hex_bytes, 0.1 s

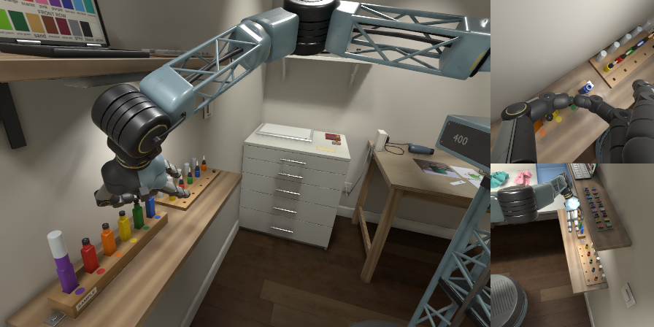R -236 331 505, -28 81 51, 82 -7 56, 5, tips 0 -16 158, 30 111 167, 0 12 160, -30 112 167. Base. Camera 443, 3 41 91, 100 -7 0

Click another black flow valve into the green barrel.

7E97FC81A800800800FFF800800800800800800800800800800800800800800800
